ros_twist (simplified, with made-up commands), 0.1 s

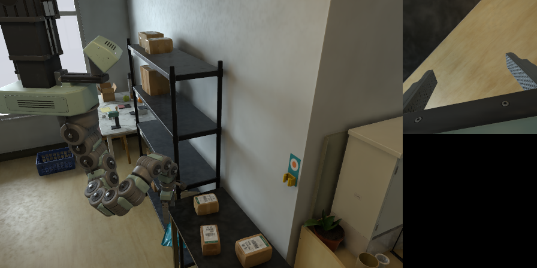R 444 49 199, 0 0 -100, 0 -100 0, 110. Base. Camera 732 -1006 1145, -11 89 -44, 99 12 -1

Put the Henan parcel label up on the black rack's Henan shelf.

twist: {linear: {x: 0.000, y: 0.000, z: 0.000}, angular: {x: 0.00, y: 0.00, z: 0.00}}
gripper: {position: 0.110}
cmd_vel: {linear: {x: 0.030, y: -0.059}, angular: {z: -0.33}}
